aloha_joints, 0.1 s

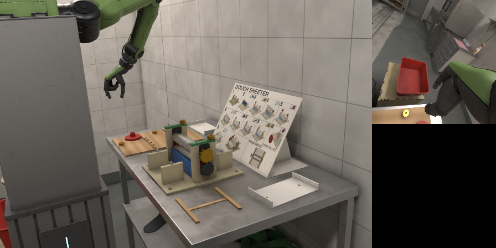R joints -47 122 104 23 75, 443 -327 247, 0 0 -100, 52 86 0, 25, tips 15 19 125, 15 75 126, 6 43 74, -10 40 66. Torso joints 879. Base. Camera -1046 20 533, 87 -40 -28, -43 -90 -6
[-0.814, 2.127, 1.820, 0.400, 1.310, 0.26, 0.015, 0.019, 0.125, 0.015, 0.075, 0.126, 0.006, 0.043, 0.074, -0.010, 0.040, 0.066, 0.879, 0.000, 0.000, 0.000]

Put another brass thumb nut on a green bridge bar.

[-0.809, 2.130, 1.819, 0.404, 1.315, 0.26, 0.015, 0.019, 0.125, 0.015, 0.075, 0.126, 0.006, 0.044, 0.075, -0.010, 0.041, 0.066, 0.850, 0.000, 0.000, 0.000]
